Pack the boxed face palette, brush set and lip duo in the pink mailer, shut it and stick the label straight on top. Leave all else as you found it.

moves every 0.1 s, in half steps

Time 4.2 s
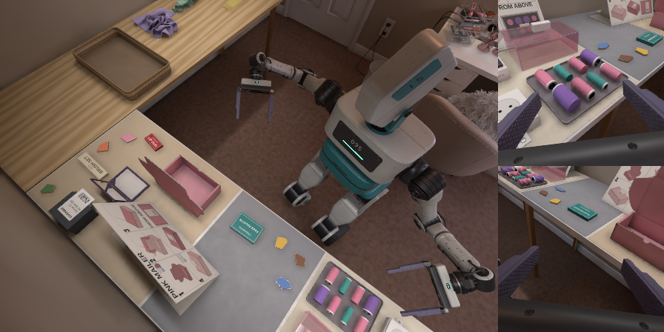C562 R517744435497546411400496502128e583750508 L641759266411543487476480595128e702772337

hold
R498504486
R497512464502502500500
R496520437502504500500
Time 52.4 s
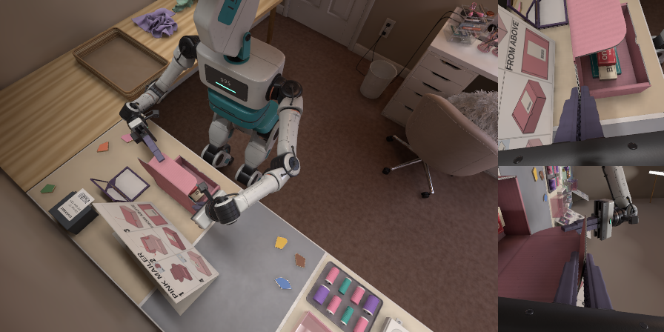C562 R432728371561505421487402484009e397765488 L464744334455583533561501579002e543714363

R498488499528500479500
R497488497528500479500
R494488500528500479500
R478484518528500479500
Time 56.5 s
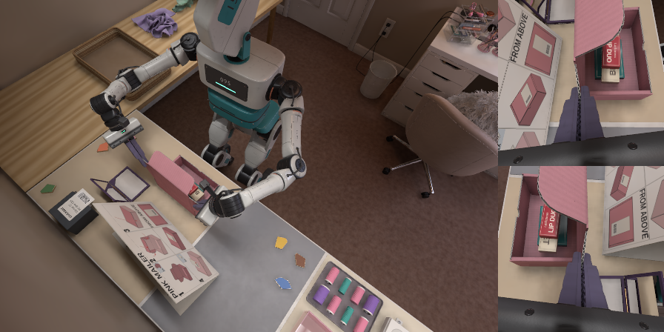C562 R413744375538583459427499431002e381726467 L465744335450583526547501588002e549717363

R506500507500534498500 L504500507500466500500
R508500506500534498500 L504500507502466500500
R507500504501534498500 L504500507502466500500
R507500504501534498500 L502500508502466500500
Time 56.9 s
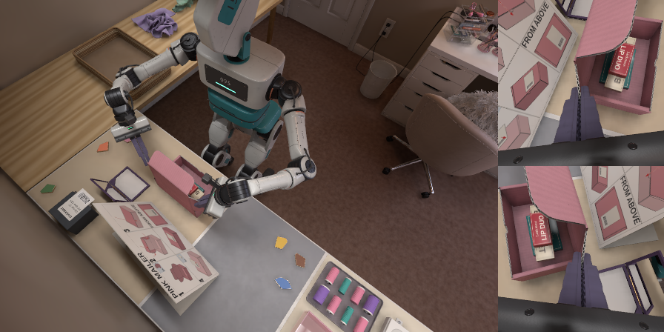C562 R414744377526583450412500453002e380728471 L466744337445583512523501597002e559721364

R507500504500534500500 L502500508502466500500
R507500502500534500500 L502500508500466500500
R509500502502534500500 L502500508502466500500
R509498502501534498500 L500500508502466500500
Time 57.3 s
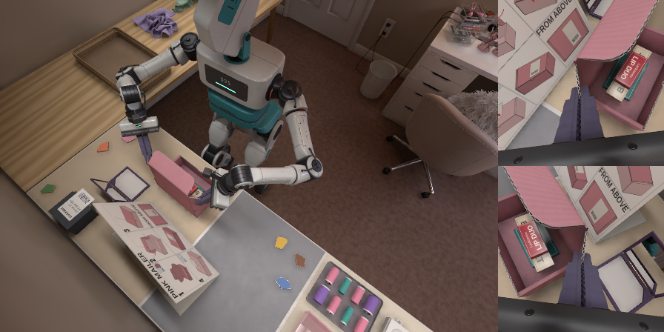C562 R416744377512583445402499478002e380728472 L466744339443582498496501600002e566723365

R507500502502534500500 L500500508502466500500
R509500502500534500500 L500500508502466500500
R508500500500534500500 L500500508500466500500
R508500500502534500500 L498500509500464500500
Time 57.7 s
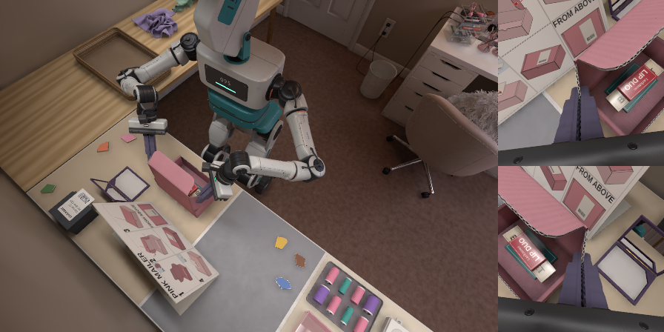C562 R418744377497582443400499504002e381728468 L466744340446582482470501595002e568723366

R508500500501534498500 L498500509502466500500
R508500500501534498500 L498500507502466500500
R508500500500534500500e516484467 L498500507502466500500
R508500498500534500500e511470470 L496500507500466500500
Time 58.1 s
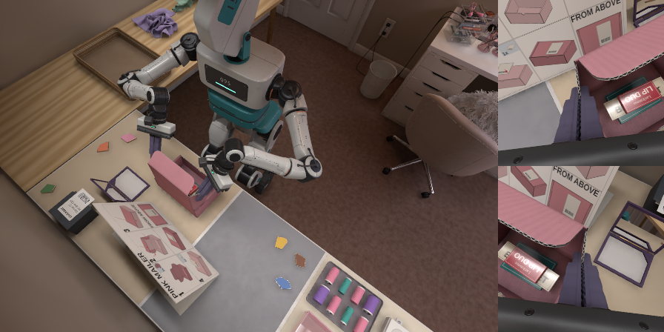C562 R420744377482582446405500531002e385726461 L465744342452582469446500584002e565722365

R508500498500534500500e514466467 L496500507500466500500
R507500496502534500500e514462467 L496500507502466500500
R507500496501534498500e517464469 L495500505502466500500
R506500499500532500500e519466470 L495500505500468500500
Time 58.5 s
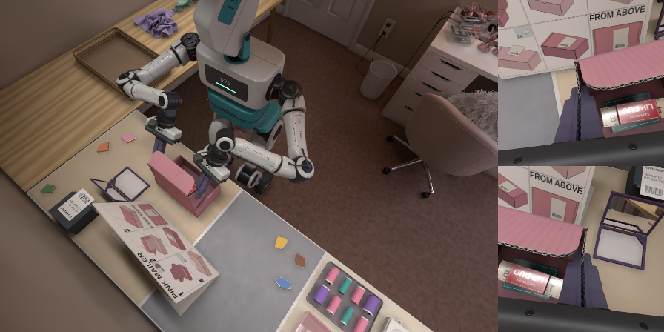C562 R421744376469583453416500554002e388718454 L464744344462583458426500567002e557721364

R506500499500526500500e515474478 L495500505500474500500
R504500499500518500500 L499500502500482500500
Re504488493
R500500500500502500500 L500500500
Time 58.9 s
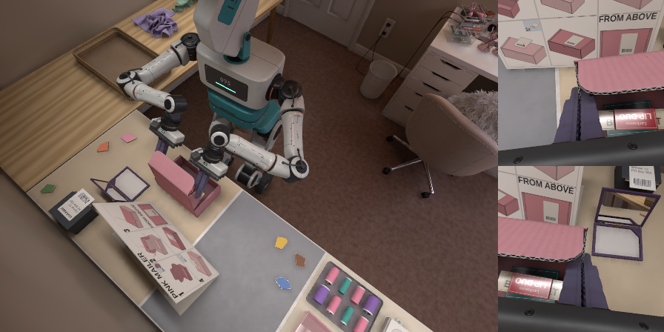C562 R422744376464582456422500563002e391713450 L463744344467582454419500559002e552721364

hold
hold
R498500500500492500500e490492511 L501500498500508500500
R495500503500484500510e477480524 L503500497500516500510
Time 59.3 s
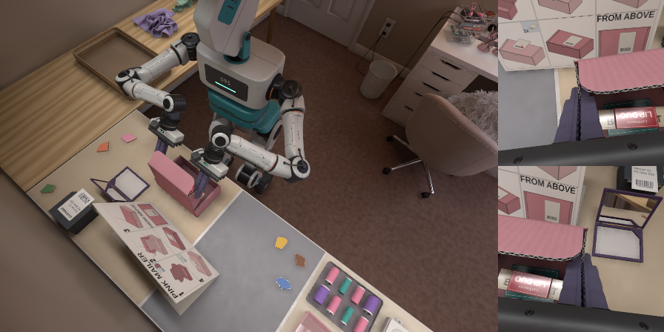C562 R422744376467583455420500559002e390712451 L463744344465582456422500562002e553721364

R495500503500474500506 L505500497500524500506
R493500504500468500517 L507500494500532500517
R491500504500466500500 L507500494500534500500
R493500504500466500520 L506500492500534500525
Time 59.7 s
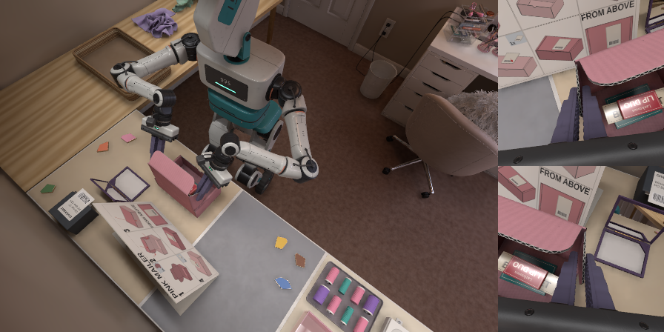C562 R420744377479582448407500538009e383712460 L465744343455582466439500580006e562722364

R492500502500466500500 L504500493500534500500
R492500502500466500500 L504500493500534500500
R492500502500464500500 L502500493500536500500
R491496504500464500500 L506496492500536500500
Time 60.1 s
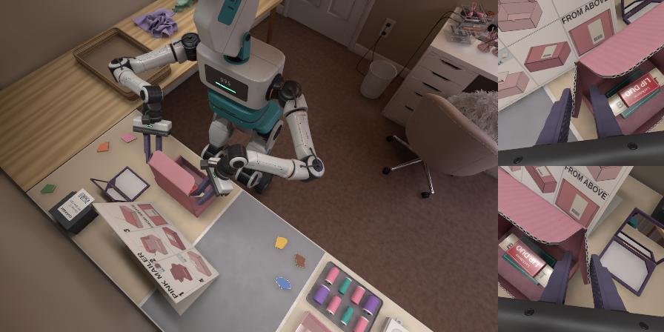C562 R418744378493583444401500511028e378713469 L466744341447583479463500593028e567722366

R488476518502468500500 L519476495500532500500
R488452532500472500500 L534454497500530500500
R486440541496474501500 L542440495499526502500
R481446540494476500489 L543444491499522504488
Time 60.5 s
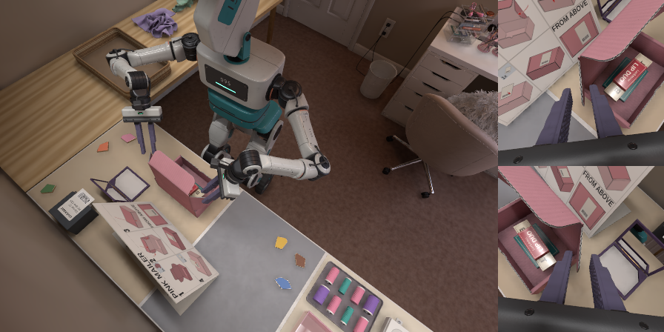C562 R415733385506581442401499489028e374711478 L473734340443582491485500599028e572719366

R475476523489478497500 L528474480499522511500
R468508504484480496472 L511508470498520517472
R466524494482480494500 L503524464499520521500
R467522492480480495500 L502524467501520520500
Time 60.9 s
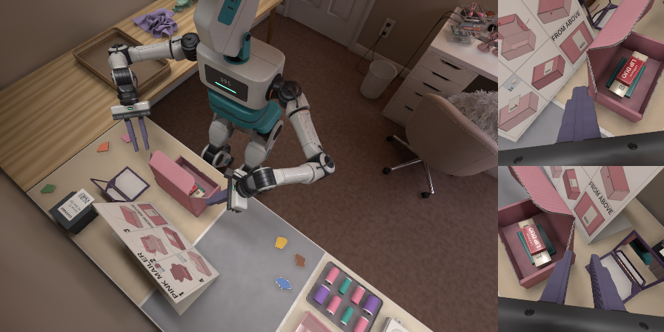C562 R408735386519573435404501473028e371715492 L476735333432573501501500600000e577721368

R478522487480480495500 L492522475501520520500
R492520477480480495500 L480520487501520520500
R501518473482482494500 L474520496501518518500
R508516473486486493500 L471516501502514516500
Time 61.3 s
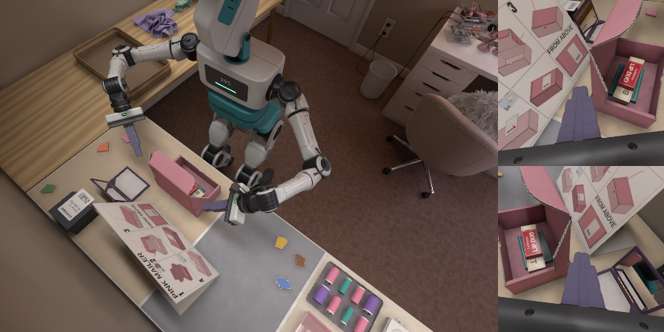C562 R407739381532563429409500459000e371722498 L472739331423562512516500599000e575727369

R513514476488488495500 L472512505501512512500
R511512479491490496500 L476512504501510510500
R507506488493494498500 L486506503501506506500
R501500496498498499500
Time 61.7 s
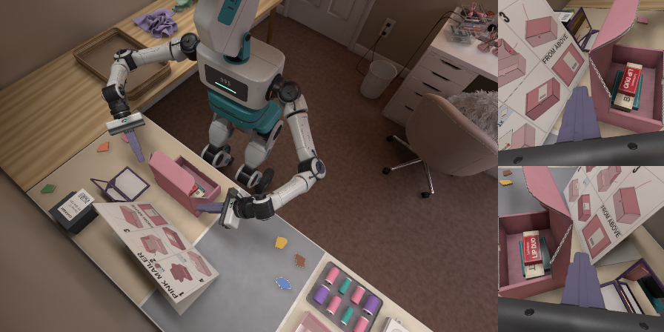C562 R409741377538557427411500454000e372726497 L468741332420557518522500598000e571730369

hold
L500500500
R502502501 L500502500
R512502505 L501500510
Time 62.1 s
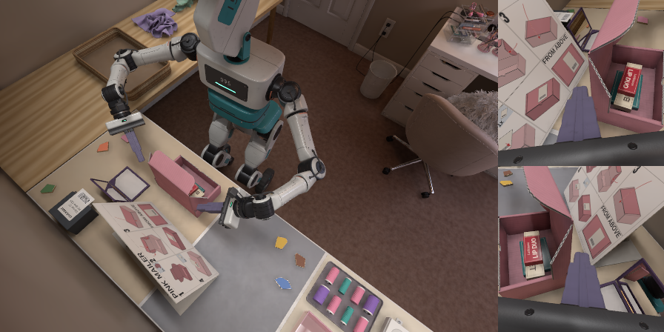C562 R409741377538557427411500454000e372726497 L468741332420557518522500598000e571730369

R520500507 L500500523
R525500508e498492507 L500500525500502500500
R524500504500502500500 L498502523
R523500500 L493500522
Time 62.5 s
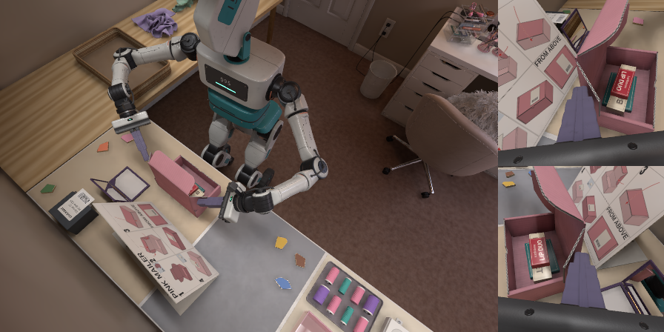C562 R414741379537557427411500455000e372725498 L467741337420558518522500597000e574731370

R524500498 L491500523
R525500494 L489500521
R523502492 L488502519
R522506505 L500506523
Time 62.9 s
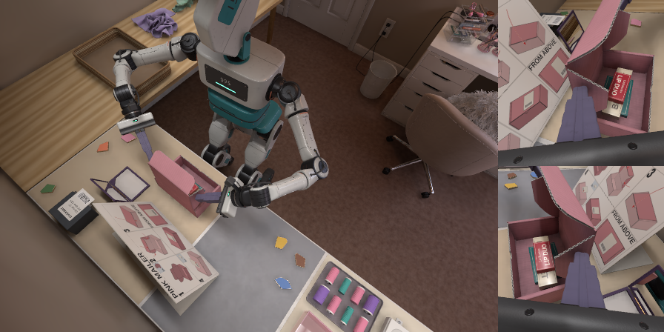C562 R419741378537557427411500455000e372725495 L465741342420557518522500597000e575732370

R524514521 L516514529
R526520529 L522520531
R524522529 L522522529
R523526527 L520526528
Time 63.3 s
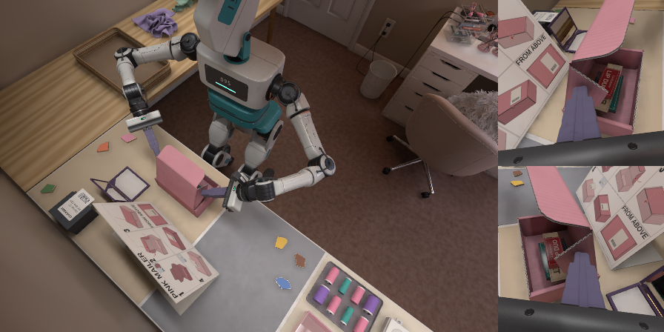C562 R424745384537557427411500455000e372726500 L470745348420557518522500598000e582733374

R521530526 L520528528
R521532526 L519532526
R518534522 L519532524
R518536520 L516534521
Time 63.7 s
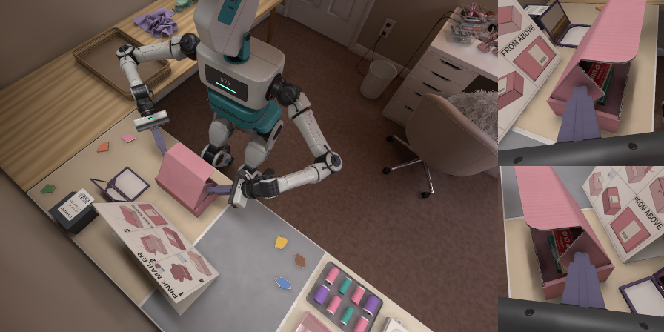C562 R429752389537557427411500455000e373727505 L475752354420557518522500598000e589734378

R515538519 L513536517
R514540515 L510540516
R511540512 L510540514
R509538510 L507538511
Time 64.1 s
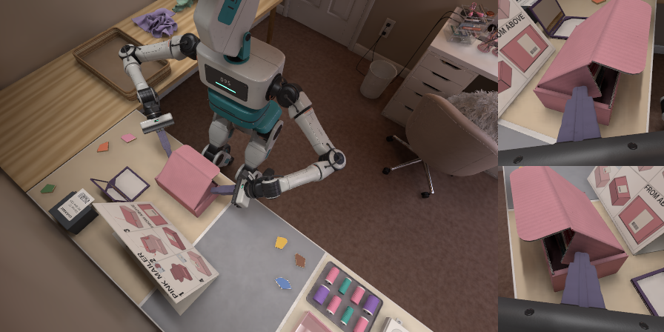C562 R431760393537557427411500455000e374730509 L477760357420557518522500597000e594735382

R506534507 L506534507
R503520503 L503520503
R499506502 L502506500
R488496509 L512496491
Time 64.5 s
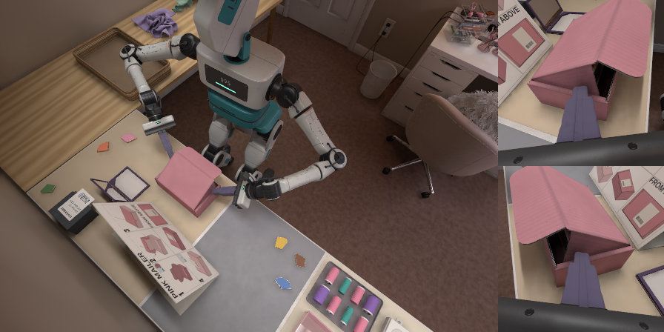C562 R432764394537557427411500455000e374731511 L478764358420557519523500597000e595736384

R477492516 L522492482
R474490519 L528490479
R476492519 L524492481
R486496512 L514496488
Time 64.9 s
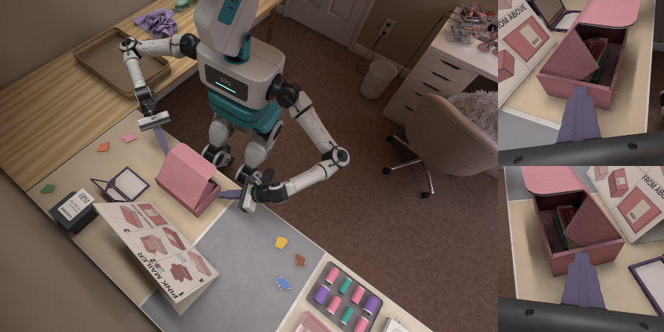C562 R426762398537557427411500455000e374727517 L483762353420557518522500597000e598734384

L503498497
hold
hold
R485490483500496500500 L500476498
R468480465498494500500 L499448496500498500500
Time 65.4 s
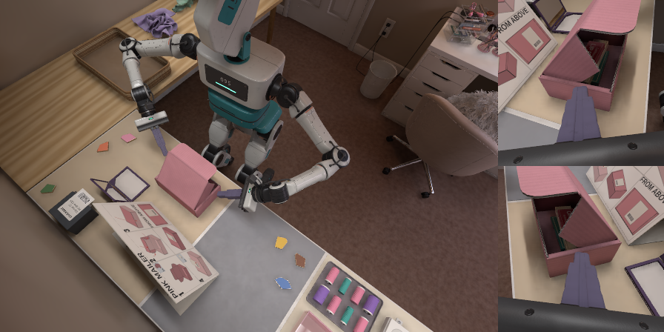C562 R424760395539557427412500453000e374726516 L484758353420557518522500598000e598733384

R457472445498490499500 L498422499
R455466429498488499500 L494406508500498502500
R468470415498486499500e500514411 L485404520500496502500
R486478406498484499500e507514397 L473414538500496502500
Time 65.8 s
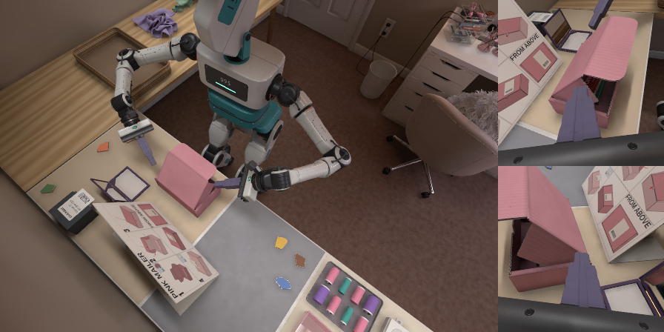C562 R416754379547555431417501444000e373729502 L481738356419557516520500598000e596728381

R507488405496482499500 L457438556500496502500
R526500407495480497500 L444462570500496502500
R541510411495480497500 L437480578501496504500
R552520419495480497500 L435496578501496504500
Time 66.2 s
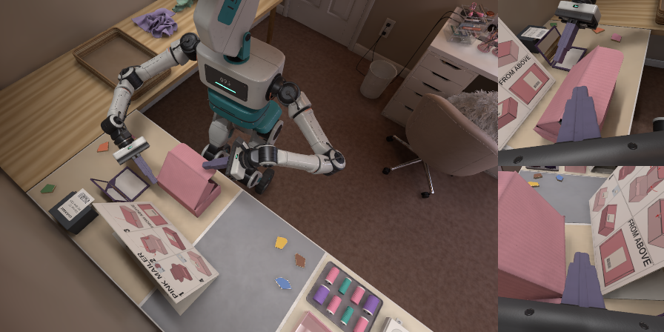C562 R423754359560551438428501431000e379733477 L468731372418556513516500599000e590727376

R554540435496482499500 L435510576501496504500
R548558453498488499500 L438518572500496502500
R532558473498496500500 L451518558500498502500
R518546489 L467512539500498502500
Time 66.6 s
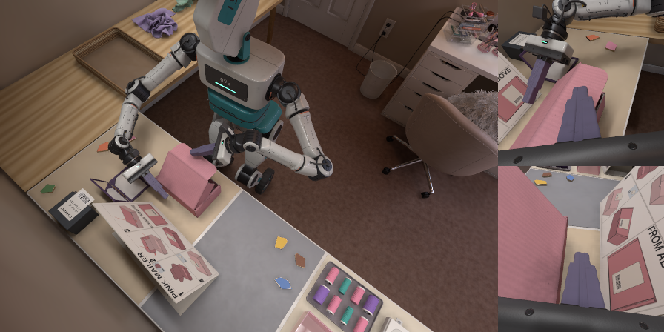C562 R432765350565550443434500425000e388738463 L456734386417555511514500599000e579732372

R507526496 L485506520
hold
R500502500500500500500
R500500500
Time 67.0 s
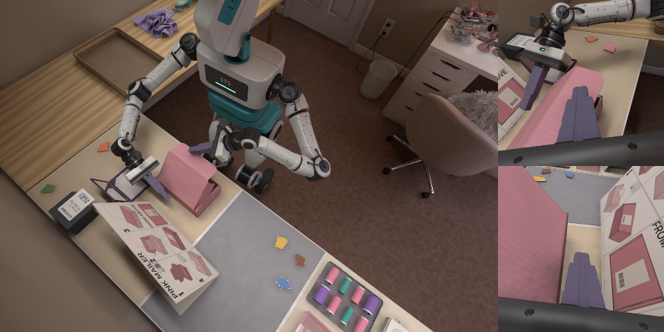C562 R433767349565550442434500425000e389739463 L455735388417555511513500599000e577733372

hold
L500502500
R503506503 L500516502
R506510507 L501530504
R506514507 L503534505
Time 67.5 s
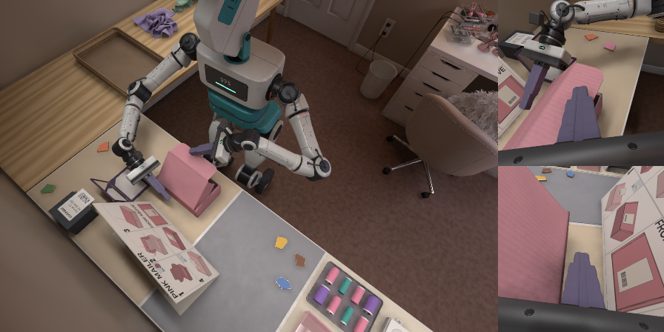C562 R434768350565550442434500425000e389740464 L455738388417555511513500599000e578734373

R504512507 L506534507
R503508505 L506534507
R500504502 L506534507
L505534505
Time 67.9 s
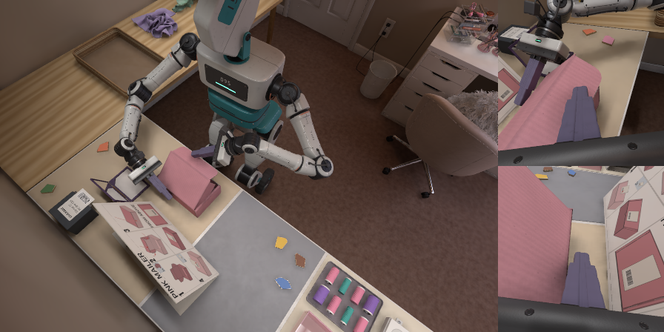C562 R434770351565550442434500425000e389741465 L456745390417554511513500599000e582737375

L503534503
L497530497
L491528488
L485524481
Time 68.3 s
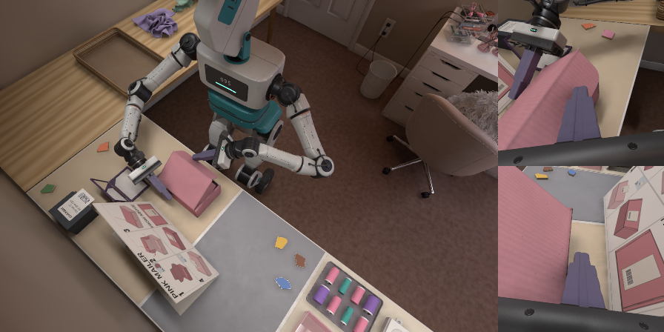C562 R434770351565550442434500425000e389741465 L456752389417554511514500599000e583739377

L484520477
L487522483
L493526489
L499530496
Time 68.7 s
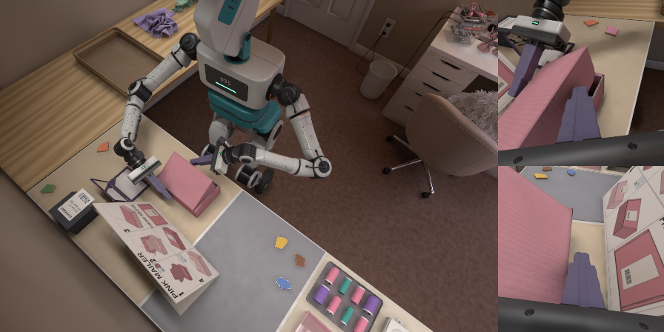C562 R434770351565550442433500425000e389741465 L453756386417554512514500599000e581741378

L504534501
L505536503
L505532503
L504520501
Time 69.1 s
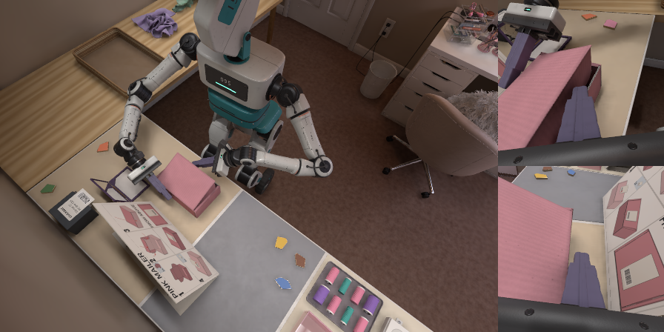C562 R434770351565550442434500425000e389741465 L454763388417554512514500599000e584743380

hold
hold
hold
L505482505
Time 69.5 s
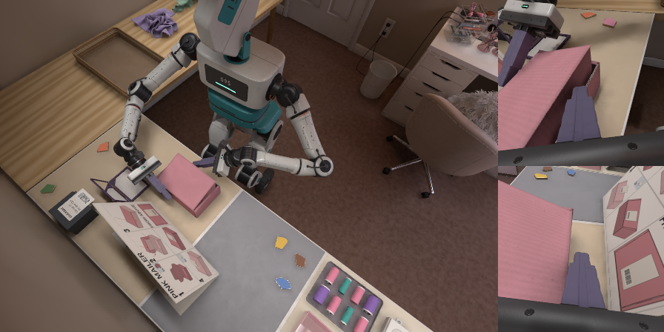C562 R434770351565550442434500425000e389741465 L455763388417554512514500599000e584743380

L511456512
L503432497500498500500
L493424473500498498500
L485450442501500496500
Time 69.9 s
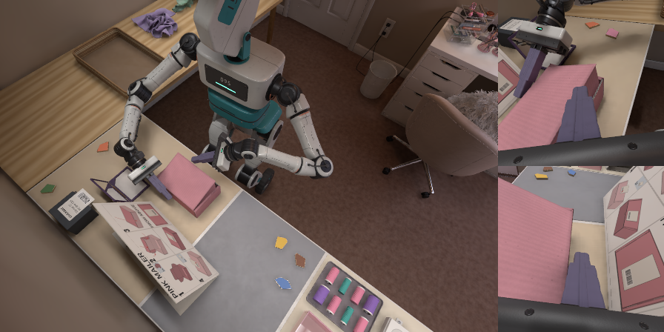C562 R434770351565550442434500425000e389741465 L455749385417555510513500599000e582739377

L480482422501500496500
L486510436500500498500
L495528464498500499500
L503534489
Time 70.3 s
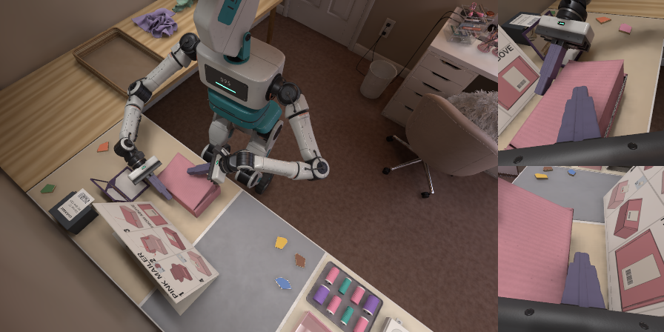C562 R434770351565550442434500425000e389741465 L453752373419557511513500599000e578738374

L505534503
L506534509
L506536509
L506530507
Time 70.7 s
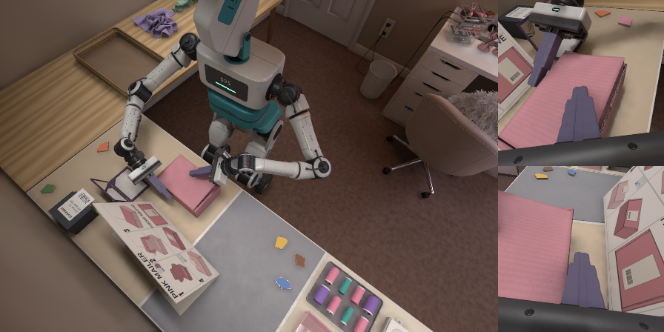C562 R434770351565550442434500425000e389741465 L454759375418557510513501599000e581741377

L505524505
L503522503
L501518504
L500518502
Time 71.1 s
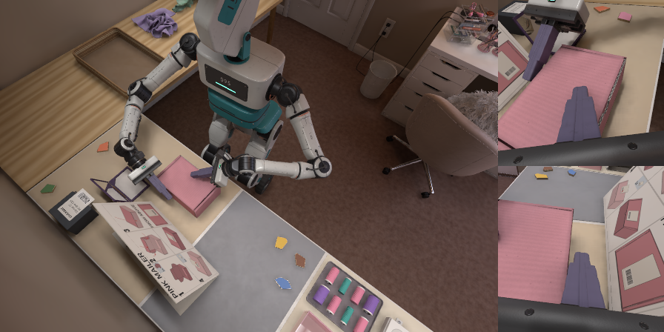C562 R434770351565550442434500425000e389741465 L454763375418557510513501599000e582742378

L502518501
L502512500
hold
L500506500
hold
L500506500501500498500
R500492500e500490498 L500498500e500488498
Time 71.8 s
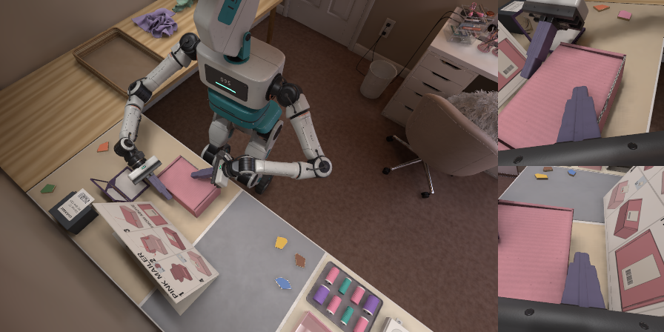C562 R434770351565550442434500425000e389741465 L455765376418557510513500599000e582743379

R500476500e500474498 L500482500e500472498
R500460500e500460498 L500462498e500460498
R500452500e500454498 L500450498e500456498
R500446500e498452499 L500444500e499454496
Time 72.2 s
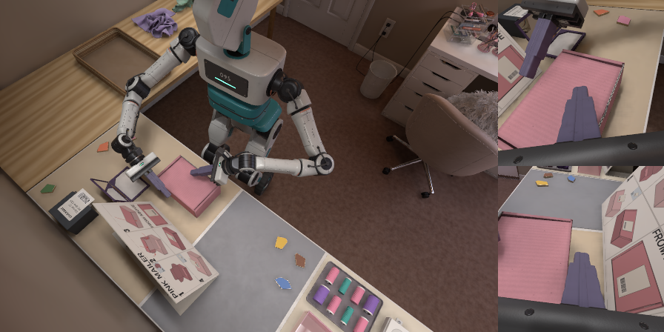C562 R434762351565550442434500425000e389733465 L455757375419557510513500599000e582735378

R500454500e498456499 L500452500e500456498
R500462500e500460500 L500460500e500460500
R500460500e502460500 L500460500e500460500
R500460500e502460500 L500460500e500460500
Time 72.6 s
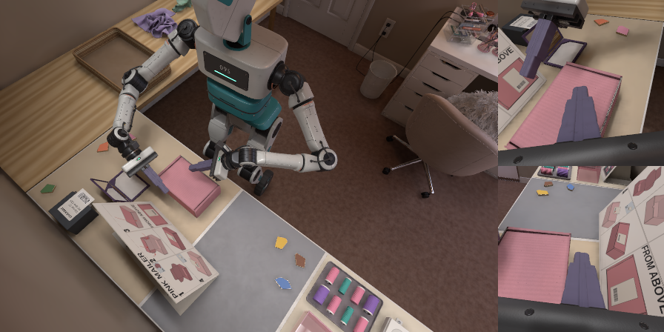C562 R434752351565550442434500425000e389724465 L455747375419557510513500599000e582725378

R500470500e502464500 L500470500e500462502
R500486500e504478499 L500486500e501476504
L500496500
hold
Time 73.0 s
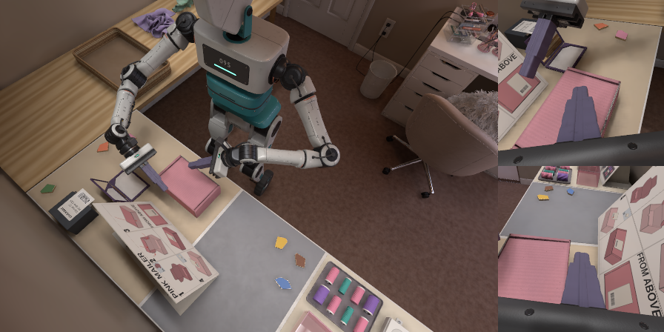C562 R434748351565550442434500425000e389719465 L455743376419558510513500599000e582720379

hold
hold
hold
B503500506
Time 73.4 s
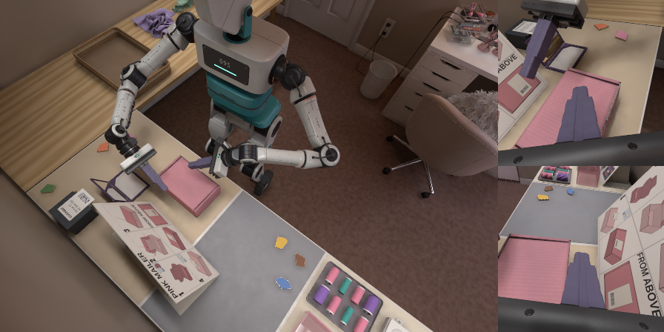C562 R434748351565550442434500425000e389719465 L455743376419557510513500599000e582720379

B508500520
R501500498 B514500538
L501502498 B519501552
R503500497 B523502559
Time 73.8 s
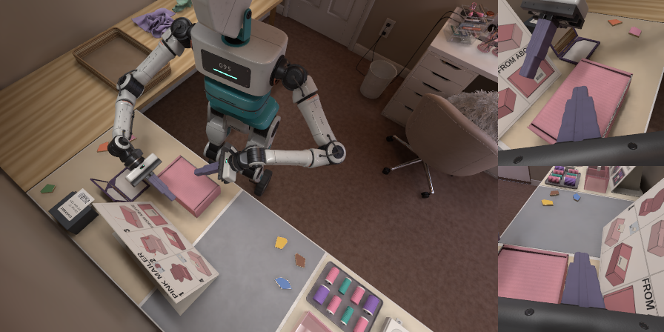C562 R446748339571550449442500419000e389719448 L463743366418558502502500600000e590720382

L501500498 B524501561
B522501558
B518501550
B513501536
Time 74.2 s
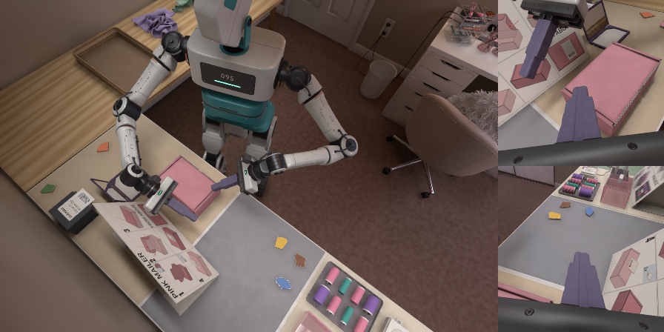C562 R468748322578550463457500410000e393719419 L481743351419557487484500599000e602720390

R499500502 B507500518
L497500503
hold
R498498500
